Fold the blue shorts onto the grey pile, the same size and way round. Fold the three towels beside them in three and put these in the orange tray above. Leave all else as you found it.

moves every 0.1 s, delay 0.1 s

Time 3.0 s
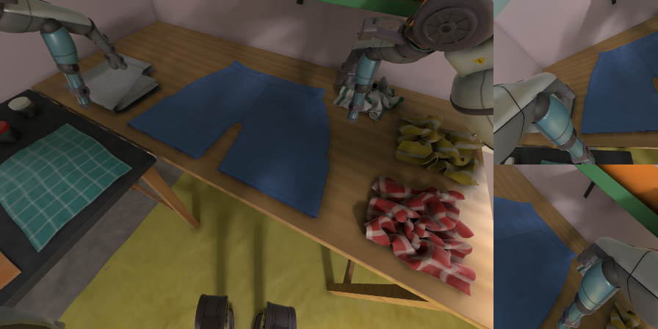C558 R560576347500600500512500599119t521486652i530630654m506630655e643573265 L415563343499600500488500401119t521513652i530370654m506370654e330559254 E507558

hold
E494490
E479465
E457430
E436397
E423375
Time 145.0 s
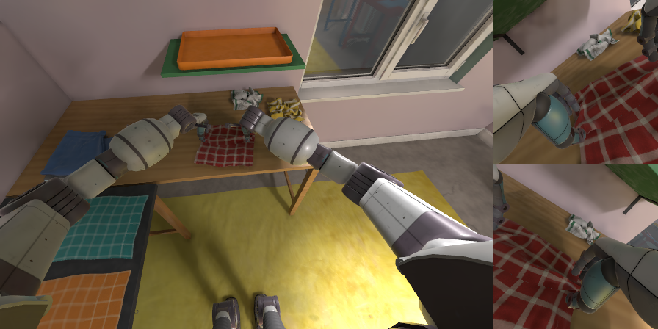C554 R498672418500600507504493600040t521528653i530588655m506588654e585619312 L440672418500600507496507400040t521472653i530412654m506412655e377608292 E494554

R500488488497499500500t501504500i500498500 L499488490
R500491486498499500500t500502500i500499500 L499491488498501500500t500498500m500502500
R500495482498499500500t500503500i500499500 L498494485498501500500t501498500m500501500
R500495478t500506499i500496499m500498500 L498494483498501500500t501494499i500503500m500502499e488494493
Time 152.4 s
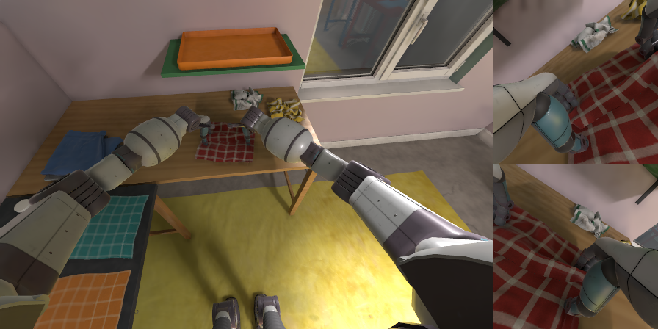C554 R499684425500600500503500600065t521516653i530601654m505603654e578620315 L442683426500600501496501400070t521486653i530398655m506394654e387609299 E494554

R500502504t500495500i500503500m501508500 L500502504t500505500i500495500m500493501
R499502503t501497500i500501500m500505501 L500503504t500502500i500498500m500496501
R500502504t501495500i500505500m500507501 L500503503t500505500i500495500m500494500
R500502504t500498500i500503500m500504501 L500503503t500503500i500498500m500496500
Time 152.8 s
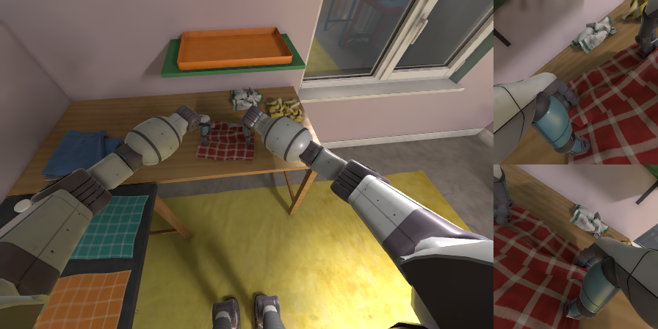C554 R499684426500600500503500600074t521512653i530604654m506608654e577619316 L441683427500600501496501400078t521490653i530394655m506390654e388609300 E494554

R500502504t500495500i500505500m500506501 L500502503t500505500i500495500m501493500
R500502503t500498500i500501500m500504501 L500502504t500502500i500498500m501496500
R500502503t500495500i500504500m500507500 L500503504t500505500i500495500m500493500
R501502503t500498500i500501500m499504500 Lt500503500i500497500m500496501
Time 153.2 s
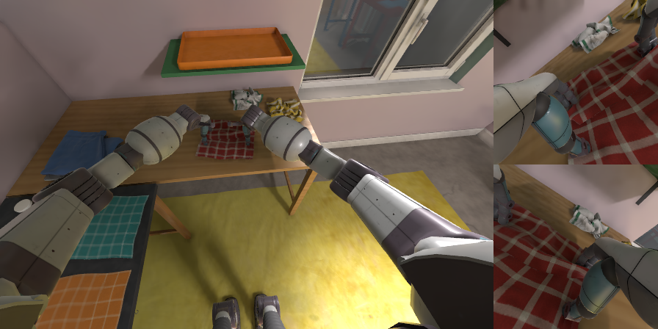C554 R499684427500600500503500600081t521508653i530609655m506612655e576619316 L441683428500600501496501400087t521495653i530389655m506385654e388609300 E494554

R501502504t500495500i500504500m499507500 L501502503t500506500i500495500m500493501
R500502504t500498500i500502500m499503501 L500502503t500503500i500498500m500496501
R500502504t500495500i500505500m500506500 L500503504t500505500i500495500m500493500
R500502503t500498500i500502500m500503500 L500503503i499497500m499495500
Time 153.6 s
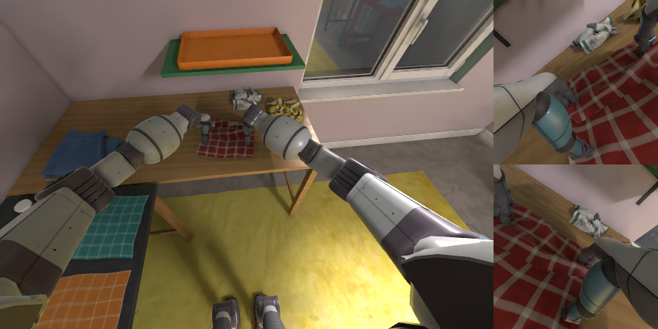C554 R499684429500600500503500600090t521504653i530612655m505617655e576619317 L441683429500600501496501400097t521499653i530384655m506381655e389608301 E494554

R500503503t500495500i500504500m500506500 L500503503t500508499i499494499m499492499
R500502503t500495500i500505500m500506500 L500503502t500508499i500496500m499493499
Ri500504500 Lt500508499
Lt500507499m500497500
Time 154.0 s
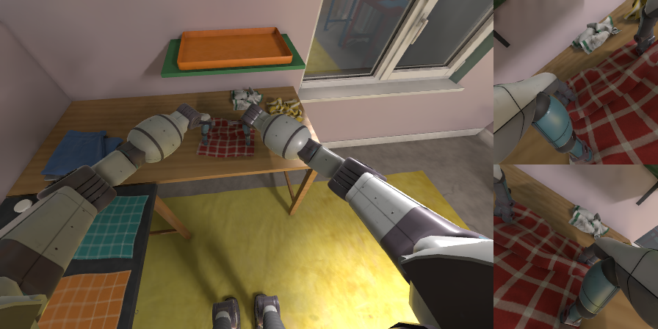C554 R499684429500600500503500600102t521498653i530618655m506622654e575618317 L442683430500600501496501400109t521505653i530377655m505374654e390608302 E494554

hold
Rm500500501 Lt501505499m500499501
Lt500498501i500501501m500502501
Rm501499501 L500503500t500491502i500505501m500504501
R500503500m501498500 L500503500t500486502i500509501m500506500
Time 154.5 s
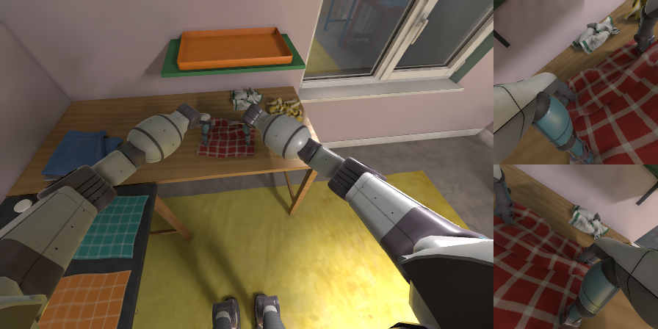C554 R499684430500600500503500600103t521497653i530619655m506623655e575618317 L442683430500600501496501400111t521507654i530377655m505374654e390608302 E494554

Lt500480502i499512502m500508501
Rm500497500 Lt500483501i499509501m500508501
Lt500492500i500504500m501504500
Rm500497500 Lt500502499i500498499m501501500
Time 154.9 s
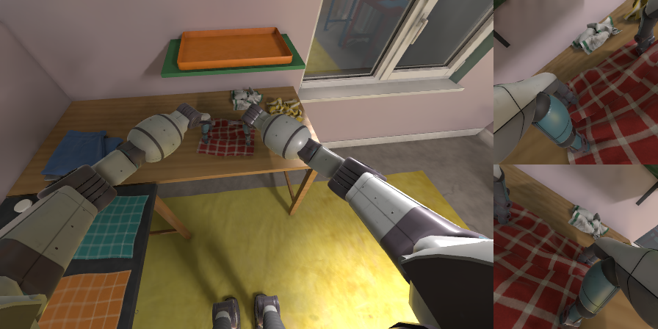C554 R499684430500600501503499600103t521497653i530619655m506622654e575618317 L442683430500600501496501400088t521492656i530388657m505379655e390608302 E494554

Rm500496500 Lt500506499i500496499
Lt500507499i500496499
Lt500507499i500497499
Rm500497501 Lt500506499
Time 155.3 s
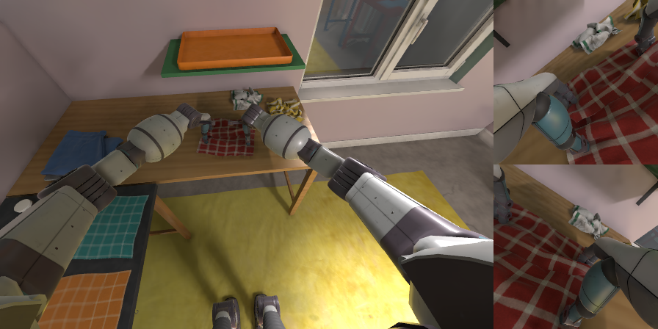C554 R499684430500600501503499600102t521497653i530619655m506620654e575618317 L442683430500600501496501400088t521492655i530387656m506381655e390608302 E494554

Li500498499
Rm499497501 Lt500503499
R500501501500500500500
R500500500499500500500
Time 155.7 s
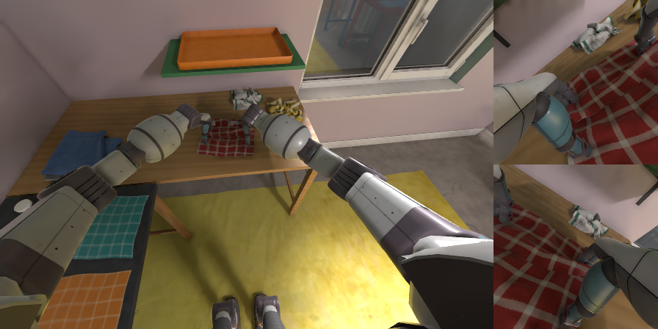C554 R499684430500600501503499600102t521497653i530619655m506619655e575618317 L442683430500600501496501400095t521498654i530385655m506381655e390608302 E494554

R500498500497501500500m500498500 Lm500501500
R500496499496501501500
R499494499496500501500
R500495498497500500500m500501500
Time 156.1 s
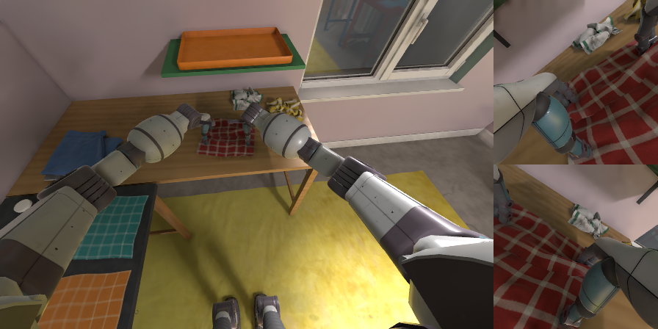C554 R499683429500600498504502600101t521497653i530619655m505617655e575618317 L442683430500600501496501400096t521499653i530384655m506382654e390608302 E494554

R500495498497500500500m500502500
R500498496
R500499494
R500502492
